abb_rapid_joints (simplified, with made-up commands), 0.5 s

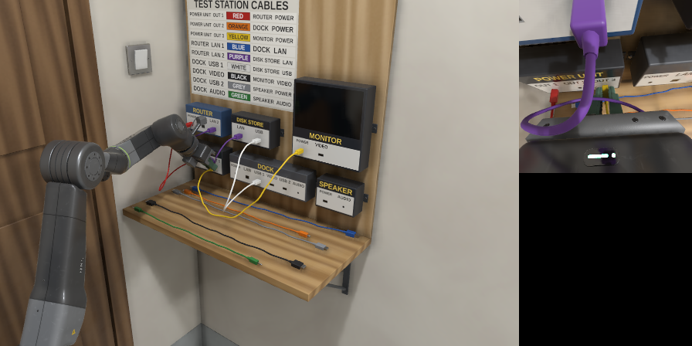R joints -26 34 56 -23 51 33, 749 189 910, 71 1 -71, 1 -100 0, 11. Torso joints 125. Base. Camera -201 -777 1426, 72 58 -37, 63 -78 0
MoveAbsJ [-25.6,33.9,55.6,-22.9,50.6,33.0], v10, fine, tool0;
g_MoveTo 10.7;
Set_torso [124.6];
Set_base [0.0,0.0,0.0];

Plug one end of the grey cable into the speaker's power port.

MoveAbsJ [-25.8,32.9,56.5,-23.1,50.2,33.5], v10, fine, tool0;
g_MoveTo 29.7;
Set_base [-0.2,0.0,0.0];
